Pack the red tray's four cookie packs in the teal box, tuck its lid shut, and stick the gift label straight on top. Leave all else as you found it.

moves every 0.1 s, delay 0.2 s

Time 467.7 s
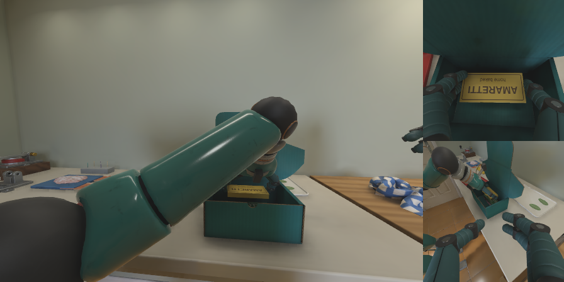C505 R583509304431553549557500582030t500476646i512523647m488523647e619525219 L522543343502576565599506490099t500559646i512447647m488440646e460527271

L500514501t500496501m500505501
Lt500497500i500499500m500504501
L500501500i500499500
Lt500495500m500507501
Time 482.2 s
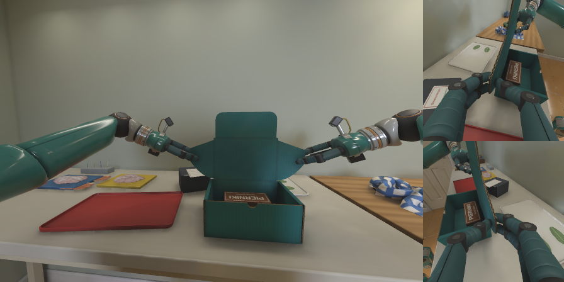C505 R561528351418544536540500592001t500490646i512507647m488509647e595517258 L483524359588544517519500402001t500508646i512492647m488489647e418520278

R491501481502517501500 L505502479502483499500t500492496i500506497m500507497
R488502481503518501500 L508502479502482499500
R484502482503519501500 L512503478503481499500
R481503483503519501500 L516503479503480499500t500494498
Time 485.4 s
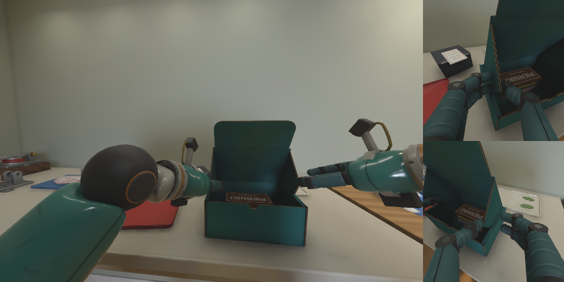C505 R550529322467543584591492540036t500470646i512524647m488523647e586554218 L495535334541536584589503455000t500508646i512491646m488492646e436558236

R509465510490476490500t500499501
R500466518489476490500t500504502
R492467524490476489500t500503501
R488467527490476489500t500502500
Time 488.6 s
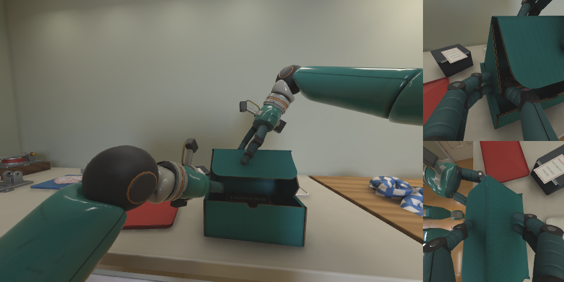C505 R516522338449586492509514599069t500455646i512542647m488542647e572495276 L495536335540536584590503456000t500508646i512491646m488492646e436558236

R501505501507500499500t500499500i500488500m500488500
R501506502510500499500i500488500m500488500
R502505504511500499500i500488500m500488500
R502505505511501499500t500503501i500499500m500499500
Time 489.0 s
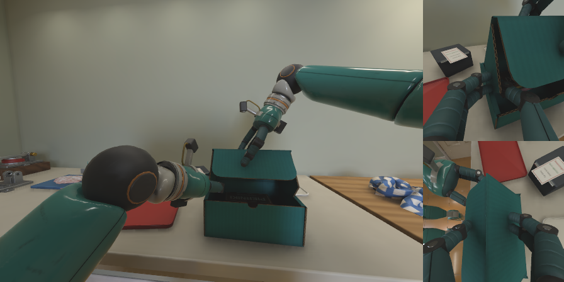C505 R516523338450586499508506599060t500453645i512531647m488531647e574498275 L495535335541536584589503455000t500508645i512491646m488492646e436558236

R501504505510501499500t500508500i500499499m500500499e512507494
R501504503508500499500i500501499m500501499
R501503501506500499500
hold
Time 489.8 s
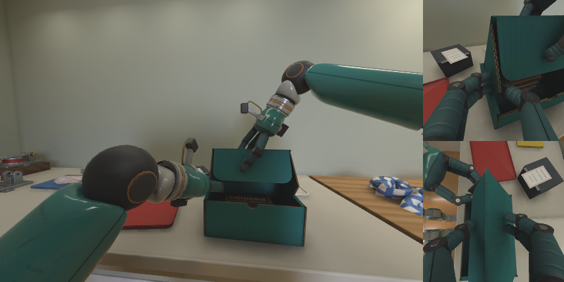C505 R516525340451586513509490599049t500459645i512525646m488525646e580502272 L495535335541536584589503455000t500508645i512490647m488492646e436558236

Rt500506500i500497500m500496500
Rm500495499
Ri500497500
Rm500495499
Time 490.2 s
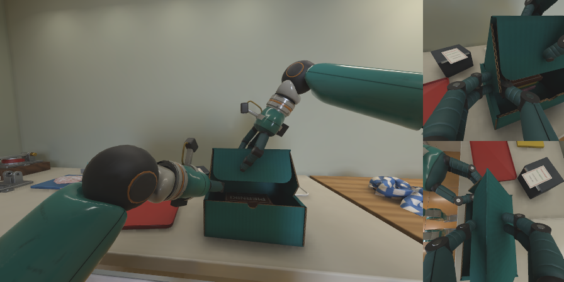C505 R516525340451586513509490599044t500462646i512522646m488525646e580502272 L495535335540536584590503456000t500508645i512490647m488492646e436558236

Rt500505499
R500501501t500506499i500499500m500494499
R500502502
R501503503501500500500
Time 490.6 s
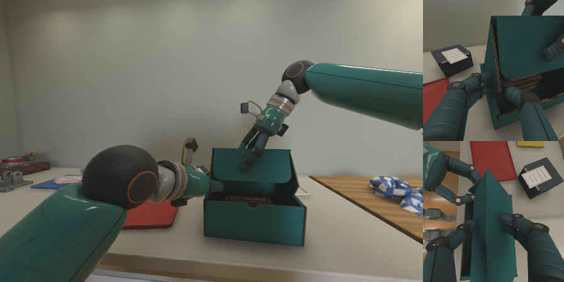C505 R516525340451586513509490599043t500462645i512520646m488524646e580502272 L495535335540536584590503456000t500508645i512490647m488492646e436558236

hold
hold
Rt500508499i500498499m500496499
hold
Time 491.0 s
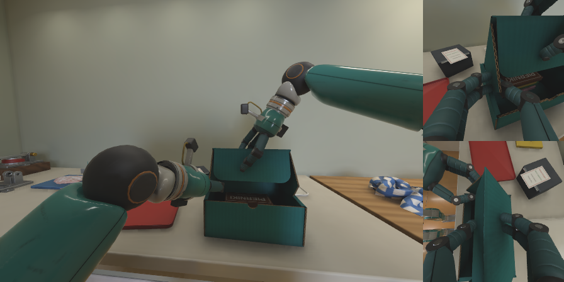C505 R516525341451586514509489599041t500463645i512519646m488522646e580502272 L495535335540536584590503456000t500508645i512490647m488492646e436558236

Rt500509499i500497499m500494499
Rt500509499i500497500m500493499
Rt500510498i500496499m500492498
Rt500511498i500495499m500491498
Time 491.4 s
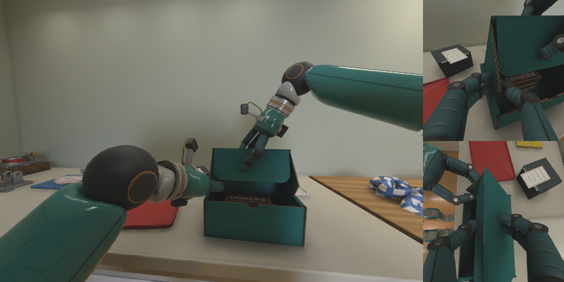C505 R516525341451586514509488599037t500465645i512517645m488521646e580502272 L495535335540536584590503456000t500508645i512490647m488492646e436558236

Rt500511498i500494499m500489498
Rt500511498i500494499m500488498
Rt500511497i500493498m500487497
Rt500512497i500492497m500486496
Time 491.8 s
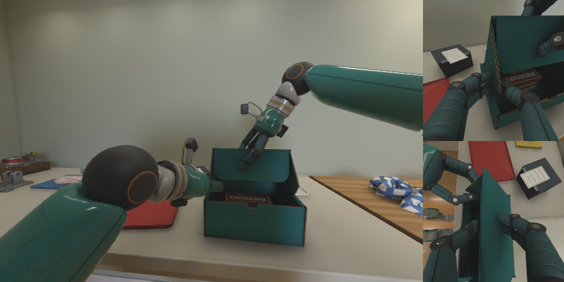C505 R516525341451586515509488599030t500470645i512515645m488519646e580502272 L495535335540536584590503456000t500508645i512490647m488492646e436558236

Rt500512497i500491497m500485495
Rt500512497i500491497m500485495
Rt500512497i500491498m500485496
R499501499m500490497
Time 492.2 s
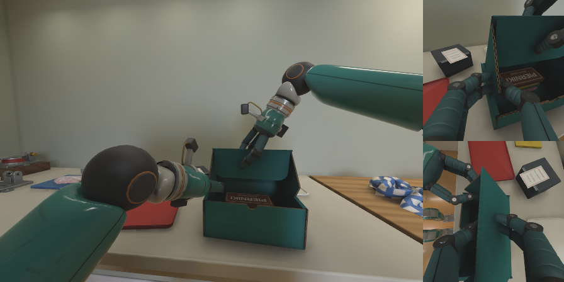C505 R516525341451586515509488599018t500476644i512509644m488514645e580502272 L495535334540536584590503456000t500508645i512491646m488492646e436558236

Rt500504499i500498500m500494499
Rt500499500i500501501m500497500
R499502498t500497501i500503502m500499501 Lt500494497i500506498
R499503497502500500500t500497501i500503502m500500501 L500500500t500498499i500502499m500501500
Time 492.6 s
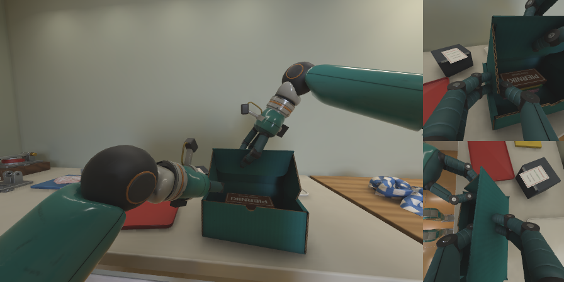C505 R516525341451586515509488599010t500481644i512506644m488510644e580502272 L495535334540536584590503456000t500508645i512491646m488492646e436558236

R499504496504500500500t500498500i500503501 L500499499t500501500i500499500m500499500
R499504497t500499500m500500501 Lt500502500i500498500m500497500
Ri500502500 L499499498t500503500i500497500m500496500
R499504499t500501500m500499500 L496495492t500505500i500496500m500495500
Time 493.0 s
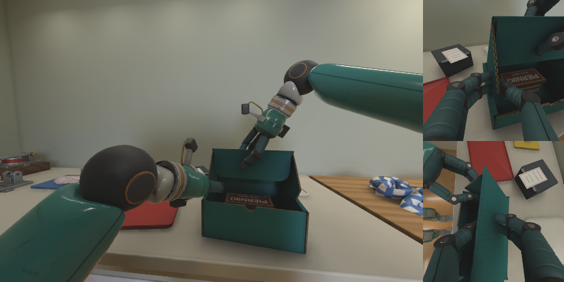C505 R516525340451585518509484598020t500474645i512510646m488513646e581503271 L495535334540536584590503456002t500509645i512489647m488491646e436558236

Rt500501500 L490492487500501500500t500511500i500490500m500490501
Ri500501501m500499500 L479489490500504500500t500510500i500492500
R499503499500500499500t500501500 L467489497499507500500
R499505498502500499500 L456489505500510500500m500497500
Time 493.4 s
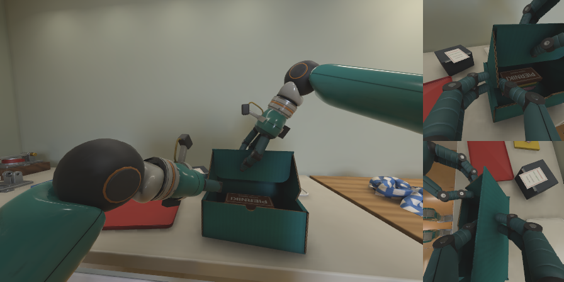C505 R516525340451585518509484598023t500473646i512511646m488514646e582504271 L492533330542536583589503454017t500517645i512483647m488484646e434559234

R500505496506500499500 L453490509500511500500
R501508493509500499500 L462491508500509499500e453485508
R500511491511500499500 L474493506500507499500e466487505
R501513490513500498500 L487497504
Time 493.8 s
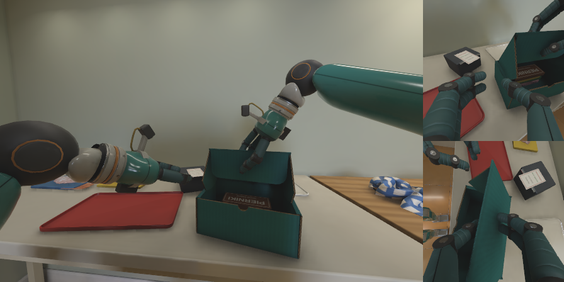C505 R516526339452584524509477597026t500472646i512514647m488515647e584506269 L475528332553536576581503442026t500522646i512479647m488480647e416556237

R501514490514500498500
R501516490514500498500
R502516492514500498500
R501516493514500498500
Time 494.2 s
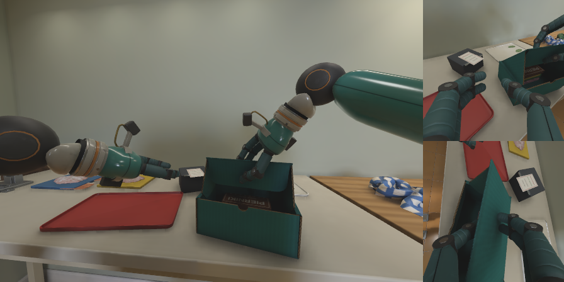C505 R515530335453578541508458590026t500472646i512514647m488516647e590514263 L470527333557536574578503438026t500522645i512479647m488479647e407552239

R501516493513501498500
R502514494511501499500i500499499
R502512496508500499500
R502508498504500499500
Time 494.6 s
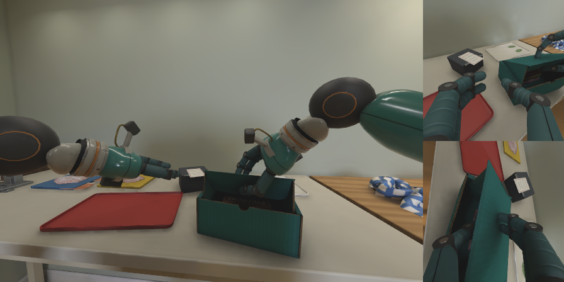C505 R515535333455569557507439579027t500471646i512514647m488517647e594522255 L470527333557536574578503438026t500522645i512479647m488479647e407552239

Rm500494498
Rt500504499i500497499m500493498
Rt500505499i500496499m500492498
R501503500498500500500t500504499i500497499m500494498 L501500501500500502500
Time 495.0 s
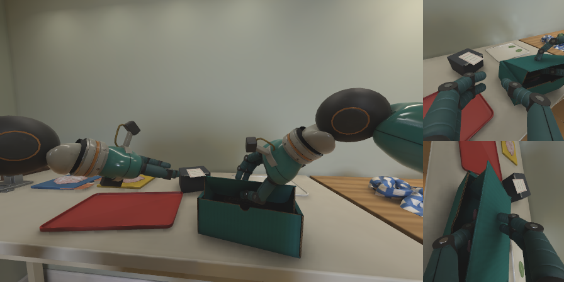C505 R515537332455565561507434575027t500471646i512514647m488517647e596525252 L470527333557536574578503438026t500522645i512479647m488479647e407552239

R501502498493500500500t500501500i500499500m500498500 L503499505501501508500
R501501495488500501500t500499500i500502500m500501500 L506497511503501514500
R500501494485500502500t500497500i500503500m500502500 L509495517504501521500
R500501494483500502500t500497500i500503500m500501499 L511494519504501527500
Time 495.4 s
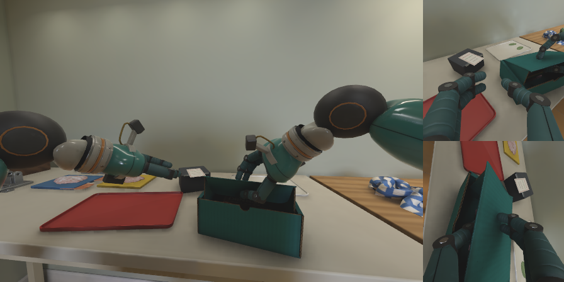C505 R515536331455569557507439579029t500471646i512514647m488519648e595524253 L471527334555540574577510437026t500522645i512479647m488479647e407551241

R500502493482500501500t500496500i500504500m500501499 L511494521505501529500
R499503493482500501500t500489499i500519499m500511498 L511497522505501530500
R499504494483500502500t500485498i500524498m500513497 L511501521505501530500
R500505496485500502500t500487498i500517499m500511497 L512503521505501530500
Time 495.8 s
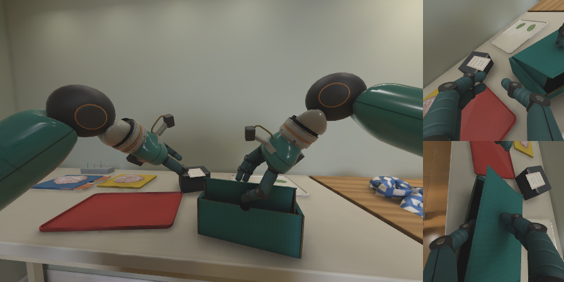C505 R515537329453579540508459591044t500464646i512521647m488531649e593520257 L475525343537553577566544439026t500522645i512479647m488479647e408542257

R500506498488500501500t500495500i500506500m500506498 L512506521505502530500
R500506498489500501500t500504500i500499500 L512509521505502529500
R500506498490500501500t500508501m500498500 L511511520504501528500e518479520
R500506499491500501500t500508500i500499500m500496500 L510512519504501526500e519481518
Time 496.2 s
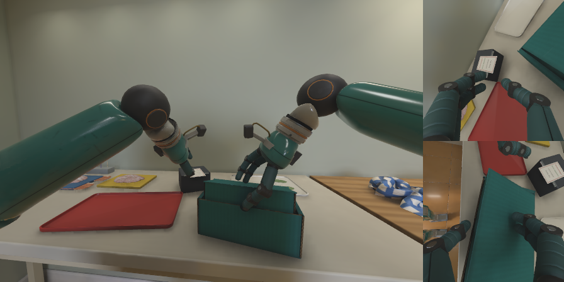C505 R515538327452584524509477597073t500451645i512540646m488544645e590517261 L480527352512558581537573442026t500522645i512479647m488479647e415530270

R500505499493500500500m500494501 L508509515504501520500e516487512
R500505499495500500500t500503500m500493501 L506506509502501514500
Rm500492501 L503502505501500507500
Rt500503500i500498500m500496501
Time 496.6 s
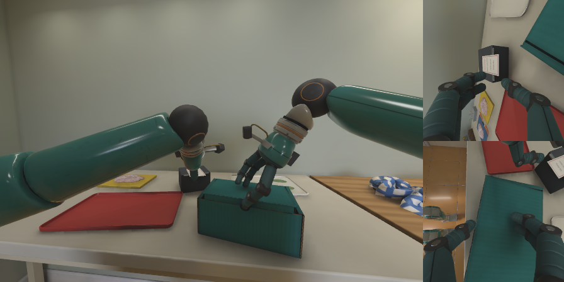C505 R515539326451586515509488599064t500460645i512538646m488545645e588516263 L484531360492553584506585447026t500522645i512479647m488479647e424522278

Rt500510499i500492500m500491501
Rt500516497i500488498m500486500
Rt500515497i500489498m500485499
R500504501499500500500t500512498m500485500
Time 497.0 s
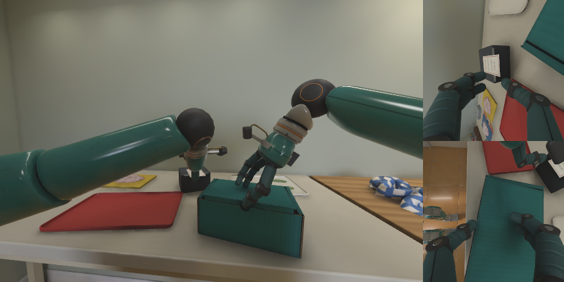C505 R515539326451586515509488599059t500463645i512534646m488545646e588516263 L484532361491553584505585447026t500522645i512479647m488479647e425522279

R501505502500500500500t500507500i500498501m500490500
R501505501i500499501m500495500
R500507500t500502500i500501501m500497500
R500508500t500501500m500498501
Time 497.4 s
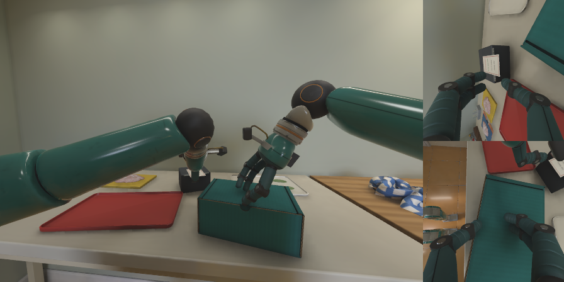C505 R515540326451586516509487599042t500471645i512526645m488534646e588516263 L484532361491553584505585447026t500522645i512479647m488479647e424522278

R500508499498500500500t500492501i500508501m500500501
R500510498t500487501i500512501m500505502
R500511498t500489500m500506501
R500500501500500500500t500495500m500506502
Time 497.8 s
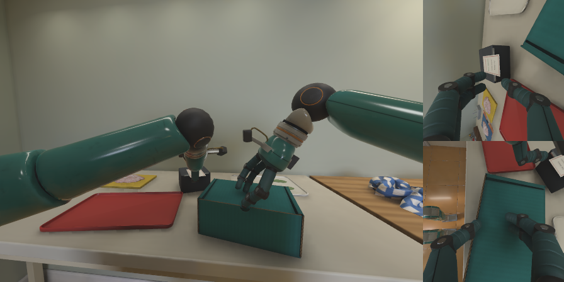C505 R515541326451586516509487599047t500468645i512530646m488534646e588517263 L484532361491553584506585447026t500522645i512479647m488479647e424522279

hold
Rt500501500m500505502
hold
R500501500m500503500
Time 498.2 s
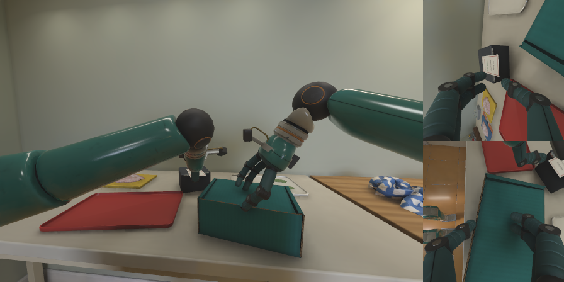C505 R515540326451585517509486599061t500460646i512538647m488538647e588517262 L484532361491553584506585447026t500522645i512479647m488479647e424522278

R500500500t500503500i500497500m500499500
R501487501496506502500t500505500i500495500m500495499 L500506504500499500500
R503471502492515504500t500505500i500495500 L501513508500497500500
R508468504488522507500t500505500i500495500m500495500 L501516509500496500500
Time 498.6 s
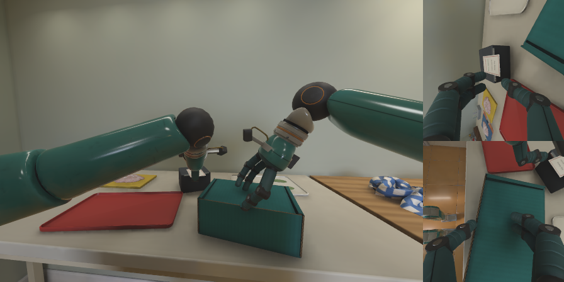C505 R515540326451586516510487599059t500462646i512537647m488539647e588517262 L484532361491553584506585447026t500522645i512479647m488479647e424521278

R515477507486527508500t500505500i500495500m500495500 L501516509500496500500
R519486510485529509500t500505500i500495500m500495500 L501515511500497500500
R521491511484529509500t500505500i500495500m500495500 L500513512500497500500
R522493512484530509500t500505500i500495500m500495500 L499512512500497500500
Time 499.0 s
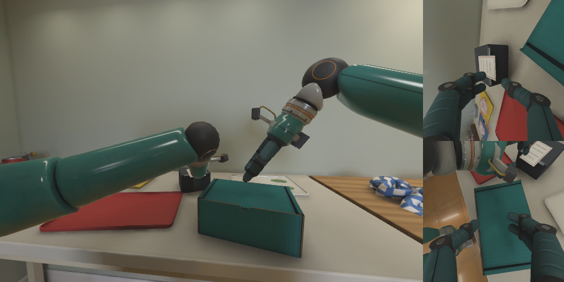C505 R519528329449584519545507589047t500468646i512531647m488533647e589513264 L485538365487553584508585448026t500522645i512479647m488479647e428523278

R521493512485530509500t500505500i500495500m500495500 L499511512500498500500
R521493511485530509500t500505500i500495500m500495500 L498508512500499500500
R520494510485529508500t500505500i500495500m500495500 L498504510
R517495509487525507500t500505500i500494500m500495500 L498501509
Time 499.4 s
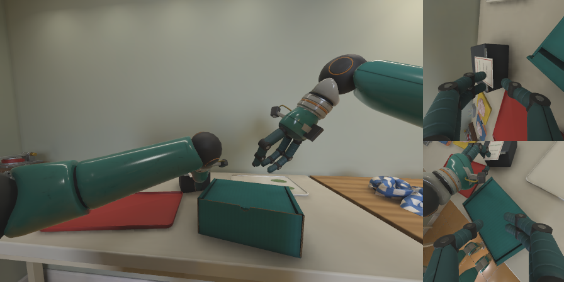C505 R529524334447581524576533556035t500474646i512525647m488527647e591512263 L484543370483553583510585448026t500522645i512479647m488479647e433522279

R514495508490519506500t500505500i500495500m500495500 L498502509
R508497505494511503500t500505500i500494500m500495500 L498502506
Rt500505500i500494500m500495500 L499501502
R500501500500501500500t500505500i500494500m500494500
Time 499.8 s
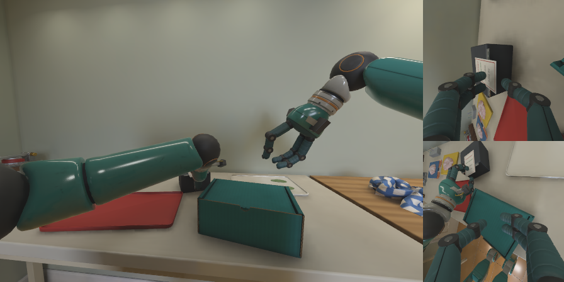C505 R536522338448581527585548521022t500481646i512519647m488521647e592512262 L484544375483553583510585448026t500522645i512479647m488479647e434521279

Rt500505500i500494500m500494500
Rt500505500i500494500m500494500
R500500500t500505500i500494500m500494500
Rt500505500i500494500m500494500
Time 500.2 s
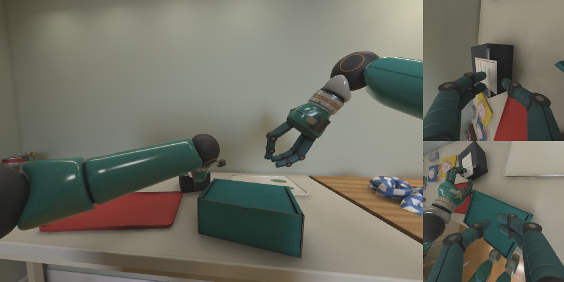C505 R536522338448581528586548519010t500487646i512512647m488515647e592511262 L484544375483553583510585448026t500522645i512479647m488479647e434521279

Rt500505500i500495500m500494500 Lt500497500i500502500m500502500
Rt500504500m500494500 L500500501t500495500i500505500m500505500
Rt500502499i500497499m500498499 L500499502t500495500
Rt500506498i500495498m500496498 Lt500495500i500505500m500505500
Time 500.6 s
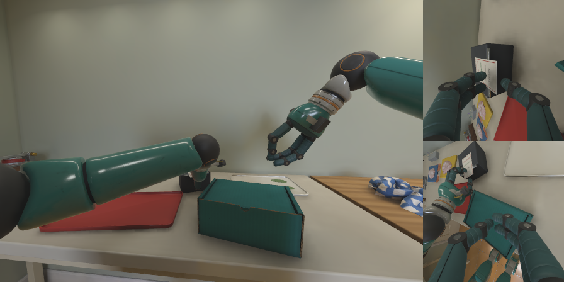C505 R536522338448581528586548519000t500493646i512505647m488508647e592511262 L483544375483553583510585448023t500521645i512480647m488480647e434521279

Rt500508496i500493497m500494497 Lt500495500i500505500m500505500
Rt500508497i500493497 Lt500495500i500505500m500505500
Rt500503499i500497499m500498500 Lt500495500i500505500m500505500
Rt500501499i500498499m500499500 Lt500495500i500505500m500505500
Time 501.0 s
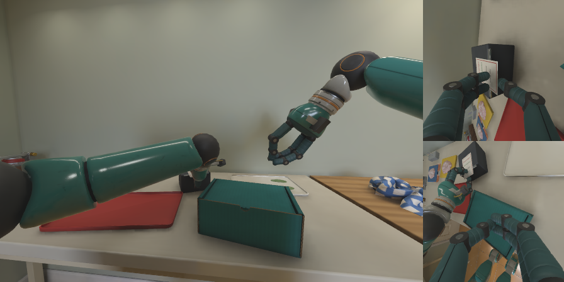C505 R536522338448581528586548519000t500496645i512503647m488504646e592511262 L483544375483553583510585448011t500514645i512486647m488486647e435521280

Rt500501499i500499499 Lt500495500i500505500m500505500
Lt500495500i500505500m500505500
Rt500503499i500498499 Lt500499499i500501499m500501499
R500500500 L501493497t500496498i500503498m500503498
